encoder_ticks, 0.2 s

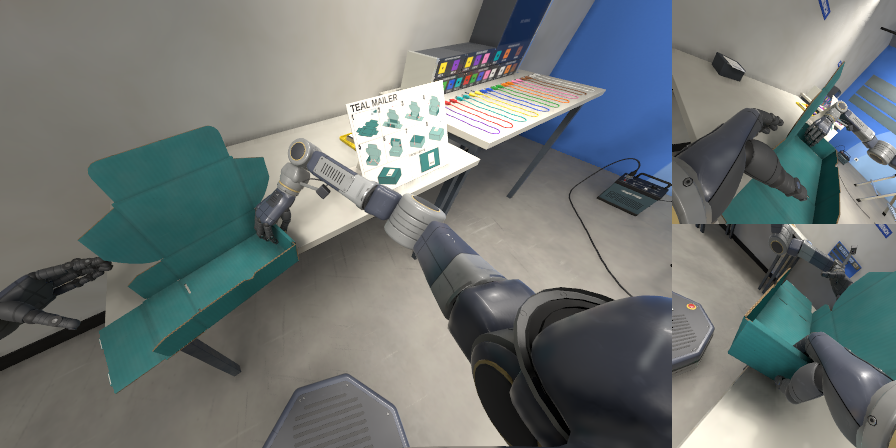R joints 4 74 -63 42 102 -90 -84, 527 40 805, -4 10 -99, -48 87 11, 3, tips 15 38 122, 23 56 125, 4 57 123, -12 58 120, -27 60 109. L joints 90 48 -55 72 123 -94 -2, 402 380 905, -5 -97 -23, -99 7 -12, 96, tips 15 12 123, 21 -106 124, 4 -106 125, -13 -107 121, -28 -103 103. Torso joints 435. Base. Camera 106 -20 1295, 65 -17 -74, -25 -97 0
2097,2885,1331,2531,3212,1020,1090,3,15,38,122,23,56,125,4,57,123,-12,58,120,-27,60,109,3073,2599,1424,2870,3447,975,2024,96,15,12,123,21,-106,124,4,-106,125,-13,-107,121,-28,-103,103,435,0,0,2048

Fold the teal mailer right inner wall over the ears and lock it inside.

2092,2877,1327,2525,3206,1024,1087,0,16,42,120,22,54,124,4,57,123,-12,58,120,-27,60,109,3071,2600,1425,2869,3448,975,2026,96,15,12,123,21,-106,124,4,-105,125,-13,-106,121,-28,-105,102,435,0,0,2048
